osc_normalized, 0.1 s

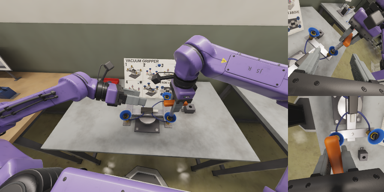R 385 -76 278, 0 -2 -100, 98 20 -1, 28. L 374 70 315, 27 -87 -40, -78 -45 44, 74. Base. Head 9 48. Camera 128 13 600, 67 11 -74, 16 -99 0

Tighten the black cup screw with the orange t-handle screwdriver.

[0.000, 0.001, -0.017, 0.000, 0.000, 0.000, 1.00, 0.000, 0.000, 0.000, 0.000, 0.000, 0.000, -0.57, 0.000, 0.000, 0.000, 0.000, 0.000]
